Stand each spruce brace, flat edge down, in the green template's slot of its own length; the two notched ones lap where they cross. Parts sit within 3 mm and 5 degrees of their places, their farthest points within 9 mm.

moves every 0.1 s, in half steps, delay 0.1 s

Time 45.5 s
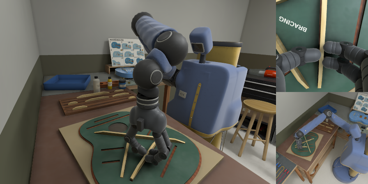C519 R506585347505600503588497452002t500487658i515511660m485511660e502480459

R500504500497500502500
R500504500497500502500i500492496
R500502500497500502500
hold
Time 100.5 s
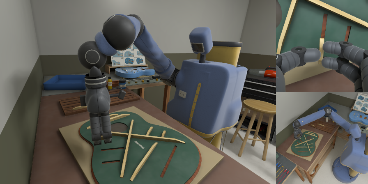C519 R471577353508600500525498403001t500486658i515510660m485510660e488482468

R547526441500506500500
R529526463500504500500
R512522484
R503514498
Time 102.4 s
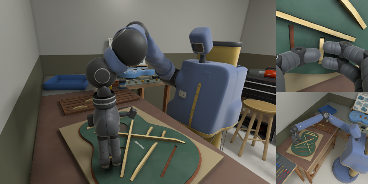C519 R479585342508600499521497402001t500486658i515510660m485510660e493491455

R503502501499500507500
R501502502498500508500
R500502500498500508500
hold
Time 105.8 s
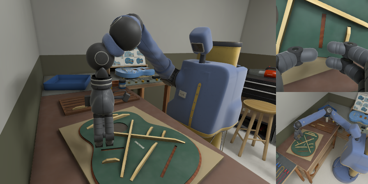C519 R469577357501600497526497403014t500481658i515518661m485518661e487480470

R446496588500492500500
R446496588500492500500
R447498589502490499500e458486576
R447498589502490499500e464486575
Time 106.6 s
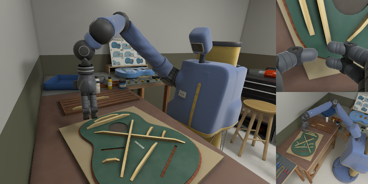C519 R446576395502600496539495408014t500481658i515518661m485518661e467473507

R446498588500490500500e474498572
R446498588500490500500e476498571
R447500589500490500500e479500569
R446502588500490500500
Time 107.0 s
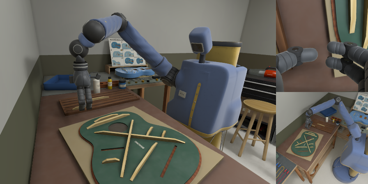C519 R434576414503600495546494411014t500481658i515518661m485518661e462472524

R446508588502492499500
R453512579503492501500
R462518563501494502500e466532549
R475520542501496502500e467536535
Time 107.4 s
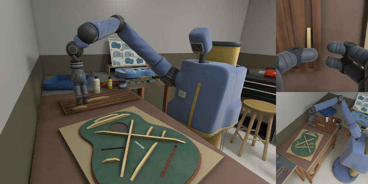C519 R423579431503600495552494414014t500481658i515518660m485518661e458473539

R488522520
R500512504
R504502500
R503498501500500500500
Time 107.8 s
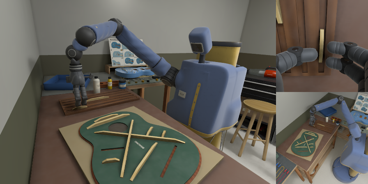C519 R421583435503600496553495415014t500481658i515518661m485518661e454478545

hold
hold
hold
hold
R505496497
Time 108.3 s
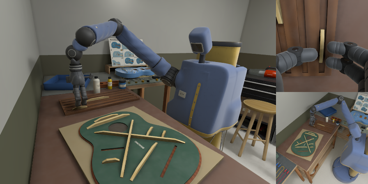C519 R421583435503600495553494415014t500481658i515518660m485518661e454478545

hold
hold
hold
R503508501
R503518501
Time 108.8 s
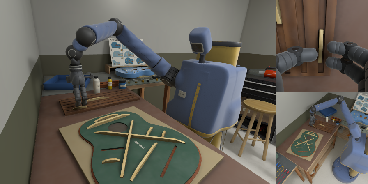C519 R421583435503600496553494415014t500481658i515518660m485518661e454478544

R503520501
R502514499
R502508499
R502504499
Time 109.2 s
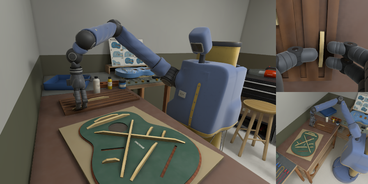C519 R421587435503600496552494415014t500481658i515518660m485518661e452480544

hold
hold
hold
Rt500506500i500494499m500494499
hold
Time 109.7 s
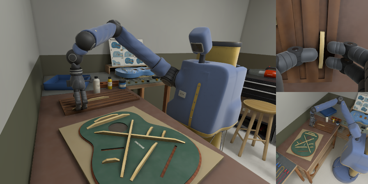C519 R421588435503600496553494415012t500482659i515517660m485517660e452481545

Rt500506500i500495500m500495500
Rt500504500i500495500m500495500
Rt500500499i500499499m500499499
Rt500503497i500497498m500497498
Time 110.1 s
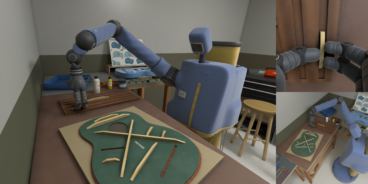C519 R421588435503600495553494415003t500486659i515512661m485512661e452481545

Rt500507495i500495496m500495496
R503498501t500508495i500494497m500494497
Rt500508496i500493497m500493497
hold
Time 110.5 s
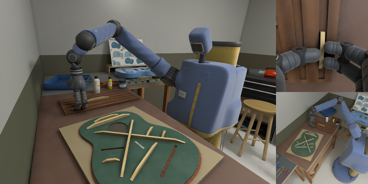C519 R421588435503600496553494415002t500487658i515512659m485512659e452481545

hold
hold
R503488498
R505478497
R510462490
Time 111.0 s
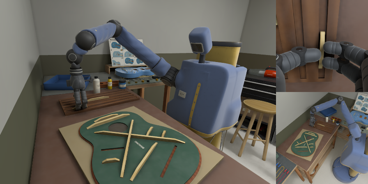C519 R421587435503600495553494415002t500487658i515511659m485511659e452481545

R519454478500502500500e517480477
R538454453502506499500e522478453
R555462430502510499500e522484433
R561474417502510499500e519492423
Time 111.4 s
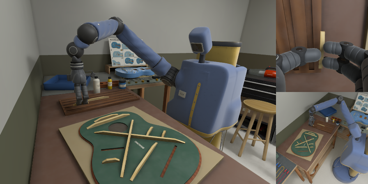C519 R426578428504600496550495414002t500487658i515511659m485511659e456476540

R563482416502510499500e518498421
R566490417502512499500e517504419
R567494416502512499500e517508419
R565498415501510497500e518510418
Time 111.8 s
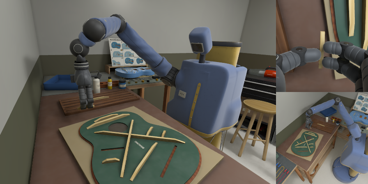C519 R439575410504600497543496410002t500487658i515511659m485511659e460474524

R565498415501510497500e521512419
R565498415502512499500e524514420
R566496414500512500500e527514418
R565498415500510500500e530514419
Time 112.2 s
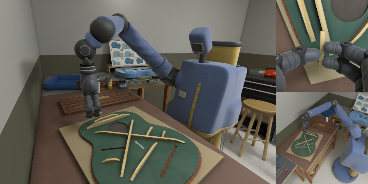C519 R452576392505600499535497406002t500487658i515511659m485511659e465476506

R565496415501510497500e536514418
R565500415501512497500e554502417
R565504415501512497500e558504419
R565506415500510500500
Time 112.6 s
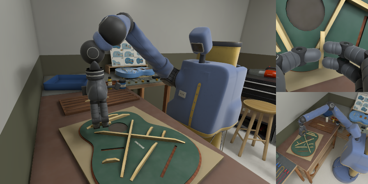C519 R467576372507600500526498404002t500487658i515511659m485511659e478477484

R560514420500510500500
R552522434499508498500
R539526451499506498500
R520524475
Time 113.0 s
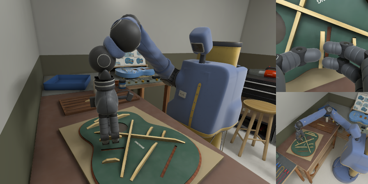C519 R476580358508600500521498402002t500487658i515511659m485511659e484481473

R508518491498502501500
R503510501
hold
hold
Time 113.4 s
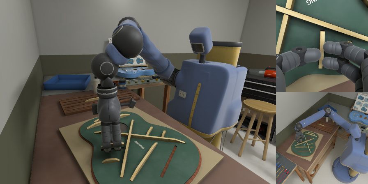C519 R478583356507600499520498402002t500487658i515511659m485511659e483484470

hold
R502502499
R502508499
R502510499
R502508499
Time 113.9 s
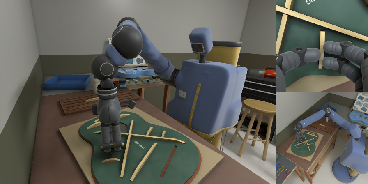C519 R478585356507600499520498402002t500487658i515511659m485511659e482485470

R502504499499500503500e504500495
R502504499498500505500
R504502500498500508500
R503502501498500508500
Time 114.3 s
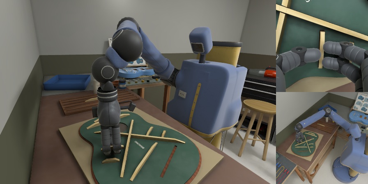C519 R477586356506600499520498402002t500487658i515511659m485511659e483484470

R502500499
R502500499500500504500
hold
hold
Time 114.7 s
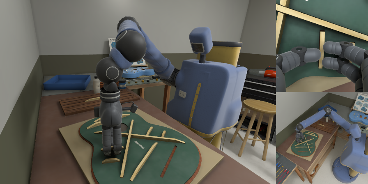C519 R477587356501600498520498402002t500487658i515511659m485511659e483484470

Rt500506497i500495498m500495498
Rt500502499i500498499m500498499
Rt500499500i500501500m500501500
Rt500498500i500502500m500502500
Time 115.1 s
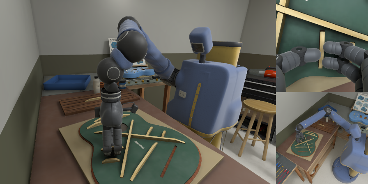C519 R477587356501600498520498402002t500486659i515511660m485511660e484484470

Rt500497500i500503500m500503500
Rt500496500i500504500m500504500
hold
Ri500503500m500503500
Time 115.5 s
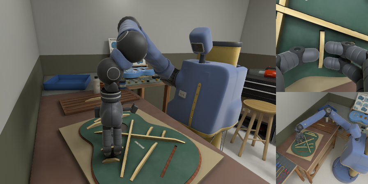C519 R477587356501600498520498402009t500483659i515514660m485514660e484484470

hold
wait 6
R503496501
R503494501
R504488500
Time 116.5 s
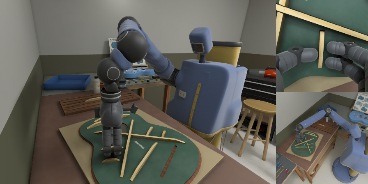C519 R477587356501600498520498402013t500481658i515517660m485517660e484484470

R503480501
R497468515500498500500
R491460533
R479460560500494500500
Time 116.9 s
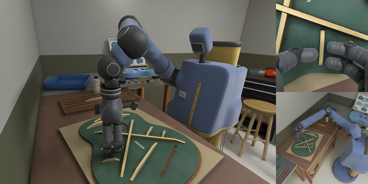C519 R477583357501600498520498402013t500481658i515517660m485517660e484482471

R470466581500490500500e463470576
R466478595499490498500e456472589
R465486598499490498500
R465494598500490500500
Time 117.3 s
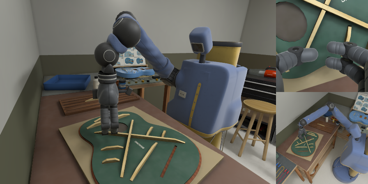C519 R471577372501600497526497403013t500481658i515517660m485517660e477475488

R464494596500490500500
R465498598502490499500e463490585
R464498596502490499500e468490587
R466496595502490499500e470494586
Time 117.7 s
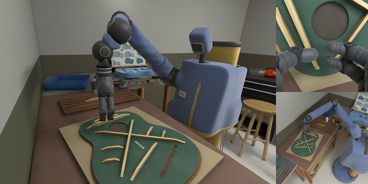C519 R463576393502600496533496406013t500481659i515517660m485517660e468472508

R465498598502490499500e471498587
R464498599500490500500e475498590
R465498598500490500500e479500590
R465498598500490500500e483502588
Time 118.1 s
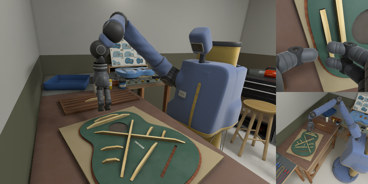C519 R456576414502600496540495408013t500481659i515517660m485517660e463471529

R466498595502490499500
R464498596503490501500
R464498596501490502500
R465498598500490500500e493508589
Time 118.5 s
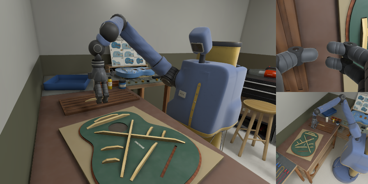C519 R448576434503600496546495412013t500481659i515517660m485517660e459471548

R466500599502490499500e496508587
R467504597502490499500e497514584
R467510592502490499500e495520581
R471516578500492500500e493522566
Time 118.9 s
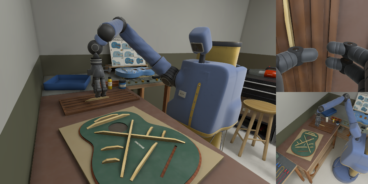C519 R441577455504600495553494415013t500481659i515517660m485517660e459474568

R480518557501494502500
R490518531
R498516513503498501500
hold
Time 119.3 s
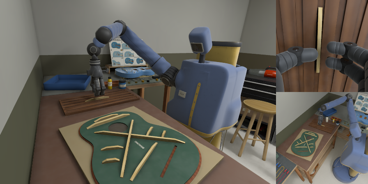C519 R436581468504600495557494418013t500481659i515517660m485517660e458477580

hold
R503496501
R503498501
hold
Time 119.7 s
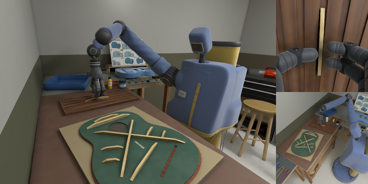C519 R436582468504600496557494418013t500481659i515517660m485517660e457478579

hold
R502506499
R502516499
R502520499
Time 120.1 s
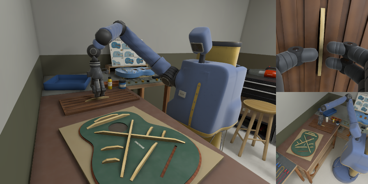C519 R436584468504600496557495418013t500481659i515517660m485517660e457479579

R502516499
R503510501
R503506501
hold
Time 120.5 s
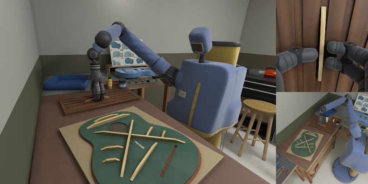C519 R436587468504600496557495418013t500481659i515517660m485517660e455480579

hold
hold
Rt500506500i500495500m500495500
hold
Ri500495500m500495500
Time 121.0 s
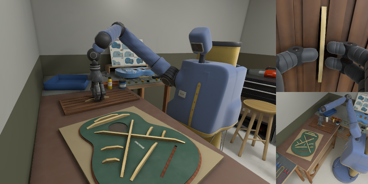C519 R436587468504600496557495418011t500482659i515516660m485516660e455480579

Rt500499500i500495500m500495500
Rt500501499i500499499m500499499
Rt500505497i500497498m500497498
Rt500509495i500496497m500496497
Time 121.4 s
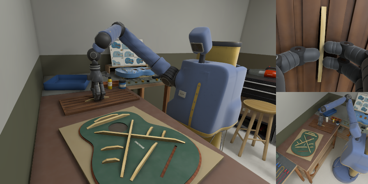C519 R436587468504600496557495418005t500485659i515512660m485512660e455480579

Rt500508495i500495497m500494497
Rt500508496i500493497m500493497
hold
hold
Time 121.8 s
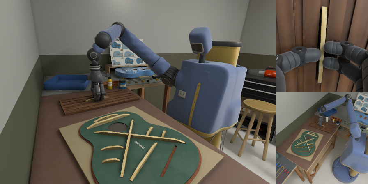C519 R436587468504600496557495418002t500487658i515512659m485512660e455480579

R504488500
R505478497
R511462487e512484493
R522454474500498500500e517474481
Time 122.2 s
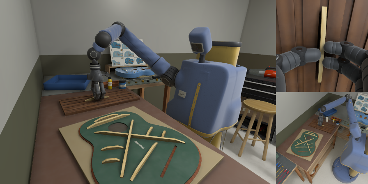C519 R436586468504600496557494418002t500487658i515512660m485512660e456480579

R542454449500494500500e515470457
R559462425500490500500e513470433
R566474413502490499500e510476421
R569484411502490499500e507482415
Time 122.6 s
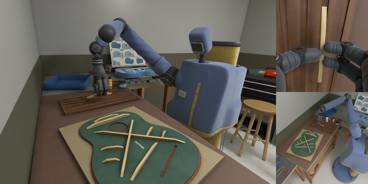C519 R443577458504600496560494420002t500487658i515512660m485512660e459473571

R569492411500490500500e506486416
R569494411500490500500e507488415
R570498412500490500500e509492414
R570498412499490498500e511494413
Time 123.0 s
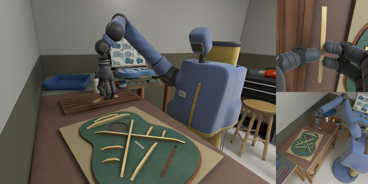C519 R458575437504600498566496425002t500487658i515512660m485512660e463468547

R571496410499490498500e514496412
R571498410500490500500e518498410
R569498411500490500500e522498409
R569496411499490498500e525500410
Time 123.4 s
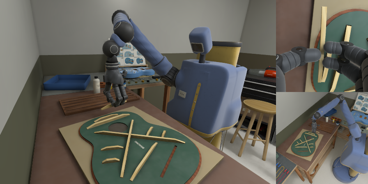C519 R471576420504600499571496430002t500487658i515512660m485512660e466466532

R569498411499490498500e530502410
R569498411500490500500e532504411
R570496412500490500500e536504409
R570498412500490500500e540506408
